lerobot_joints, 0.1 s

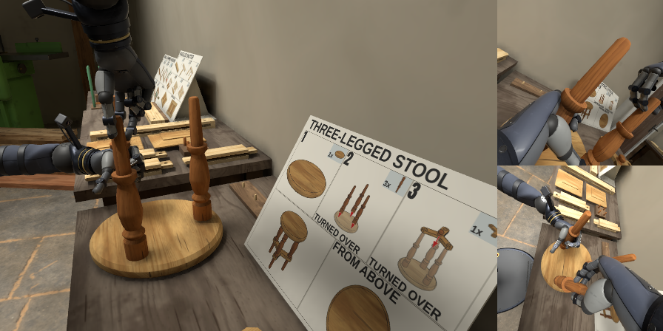R joints 117 28 -108 125 97 -61 42, 359 -32 275, -22 -29 -93, 56 75 -36, 17, tips 15 32 124, 24 62 124, 5 65 125, -10 43 56, -22 42 51. L joints -17 31 -15 116 114 -28 -12, 394 72 155, 1 -99 -12, -99 1 -16, 44, tips 0 28 112, 19 -31 80, 6 -32 77, -8 -25 78, -18 -30 93. Torso joints 697. Base. Camera 260 -635 437, 47 80 -37, 86 -51 -2
{"right_j1.pos": 116.9, "right_j2.pos": 27.8, "right_j3.pos": -107.9, "right_j4.pos": 124.8, "right_j5.pos": 96.9, "right_j6.pos": -60.9, "right_j7.pos": 41.7, "right_grip.pos": 18, "right_thumb_x.pos": 15.3, "right_thumb_y.pos": 31.5, "right_thumb_z.pos": 123.7, "right_index_x.pos": 23.7, "right_index_y.pos": 62.5, "right_index_z.pos": 124.3, "right_middle_x.pos": 5.2, "right_middle_y.pos": 65.4, "right_middle_z.pos": 125.3, "right_ring_x.pos": -9.9, "right_ring_y.pos": 43.0, "right_ring_z.pos": 55.8, "right_little_x.pos": -21.8, "right_little_y.pos": 41.6, "right_little_z.pos": 51.0, "left_j1.pos": -16.7, "left_j2.pos": 30.8, "left_j3.pos": -14.6, "left_j4.pos": 115.5, "left_j5.pos": 114.4, "left_j6.pos": -28.4, "left_j7.pos": -12.2, "left_grip.pos": 46, "left_thumb_x.pos": -0.3, "left_thumb_y.pos": 28.2, "left_thumb_z.pos": 112.0, "left_index_x.pos": 18.9, "left_index_y.pos": -30.6, "left_index_z.pos": 80.4, "left_middle_x.pos": 5.6, "left_middle_y.pos": -31.7, "left_middle_z.pos": 76.8, "left_ring_x.pos": -7.6, "left_ring_y.pos": -25.0, "left_ring_z.pos": 78.1, "left_little_x.pos": -18.4, "left_little_y.pos": -29.9, "left_little_z.pos": 93.4, "t1.pos": 697.2, "forward.pos": 0.0, "left.pos": 0.0, "turn_left.pos": 0.0}

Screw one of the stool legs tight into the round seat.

{"right_j1.pos": 121.3, "right_j2.pos": 25.3, "right_j3.pos": -111.3, "right_j4.pos": 126.4, "right_j5.pos": 94.2, "right_j6.pos": -63.9, "right_j7.pos": 74.7, "right_grip.pos": 3, "right_thumb_x.pos": 19.1, "right_thumb_y.pos": 64.0, "right_thumb_z.pos": 108.8, "right_index_x.pos": 21.5, "right_index_y.pos": 48.7, "right_index_z.pos": 119.4, "right_middle_x.pos": 5.0, "right_middle_y.pos": 45.6, "right_middle_z.pos": 115.4, "right_ring_x.pos": -10.0, "right_ring_y.pos": 43.3, "right_ring_z.pos": 55.6, "right_little_x.pos": -21.3, "right_little_y.pos": 41.4, "right_little_z.pos": 51.5, "left_j1.pos": -17.0, "left_j2.pos": 30.1, "left_j3.pos": -14.2, "left_j4.pos": 114.9, "left_j5.pos": 114.8, "left_j6.pos": -29.0, "left_j7.pos": -13.3, "left_grip.pos": 46, "left_thumb_x.pos": -1.3, "left_thumb_y.pos": 27.8, "left_thumb_z.pos": 112.6, "left_index_x.pos": 18.9, "left_index_y.pos": -30.4, "left_index_z.pos": 81.0, "left_middle_x.pos": 5.3, "left_middle_y.pos": -32.5, "left_middle_z.pos": 71.8, "left_ring_x.pos": -8.0, "left_ring_y.pos": -25.1, "left_ring_z.pos": 71.9, "left_little_x.pos": -15.5, "left_little_y.pos": -30.1, "left_little_z.pos": 93.3, "t1.pos": 697.2, "forward.pos": 0.0, "left.pos": 0.0, "turn_left.pos": 0.0}
